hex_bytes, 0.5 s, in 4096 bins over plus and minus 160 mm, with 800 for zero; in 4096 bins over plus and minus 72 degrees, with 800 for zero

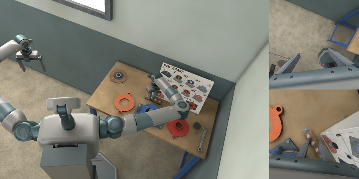R 266 1416 983, 1 100 0, 90 0 43, 41. L -628 1172 1010, 0 100 0, 100 0 9, 128. Base. Camera 1442, 7 80 60, 100 -8 0

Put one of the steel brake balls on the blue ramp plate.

80A7EE7F68057FC802DE3800800800800800800000800800800
